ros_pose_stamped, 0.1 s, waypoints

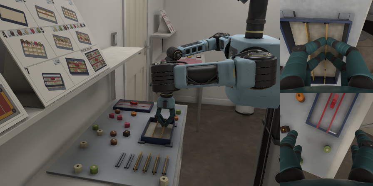R 462 -315 944, 38 18 -91, 42 -91 0, 112, tips 19 -66 131, 19 66 131, -19 66 131, -19 -66 131. L 375 -48 865, 0 0 -100, -100 -3 0, 0, tips 19 6 130, 19 -7 131, -19 -8 131, -19 5 131. Base. Camera 250 999 1364, 22 -92 -32, -97 -23 1
right_pose: {position: {x: 0.4619, y: -0.3147, z: 0.9441}, orientation: {x: -0.953, y: -0.210, z: -0.211, w: 0.047}}
right_gripper: {position: 0.1117}
right_thumb: {thumb_x: 0.0186, thumb_y: -0.0659, thumb_z: 0.1311}
right_index: {index_x: 0.0186, index_y: 0.0659, index_z: 0.1311}
right_middle: {middle_x: -0.0186, middle_y: 0.0658, middle_z: 0.1312}
right_ring: {ring_x: -0.0186, ring_y: -0.0658, ring_z: 0.1312}
left_pose: {position: {x: 0.3746, y: -0.0476, z: 0.8652}, orientation: {x: -0.717, y: 0.697, z: 0.002, w: 0.000}}
left_gripper: {position: 0.0000}
left_thumb: {thumb_x: 0.0186, thumb_y: 0.0061, thumb_z: 0.1302}
left_index: {index_x: 0.0186, index_y: -0.0067, index_z: 0.1305}
left_middle: {middle_x: -0.0186, middle_y: -0.0076, middle_z: 0.1305}
left_ring: {ring_x: -0.0186, ring_y: 0.0051, ring_z: 0.1307}
base: {forward: 0.0000, left: 0.0000, turn_left: 0.000}

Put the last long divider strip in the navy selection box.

right_pose: {position: {x: 0.4610, y: -0.3138, z: 0.9449}, orientation: {x: -0.955, y: -0.206, z: -0.211, w: 0.047}}
right_thumb: {thumb_x: 0.0186, thumb_y: -0.0658, thumb_z: 0.1312}
right_index: {index_x: 0.0186, index_y: 0.0657, index_z: 0.1312}
right_middle: {middle_x: -0.0186, middle_y: 0.0657, middle_z: 0.1312}
right_ring: {ring_x: -0.0186, ring_y: -0.0657, ring_z: 0.1312}
left_pose: {position: {x: 0.3742, y: -0.0480, z: 0.8543}, orientation: {x: -0.715, y: 0.699, z: 0.001, w: 0.000}}
left_thumb: {thumb_x: 0.0185, thumb_y: -0.0076, thumb_z: 0.1232}
left_index: {index_x: 0.0186, index_y: 0.0143, index_z: 0.1186}
left_middle: {middle_x: -0.0186, middle_y: 0.0132, middle_z: 0.1187}
left_ring: {ring_x: -0.0186, ring_y: -0.0157, ring_z: 0.1189}
base: {forward: 0.0010, left: -0.0009, turn_left: 0.000}
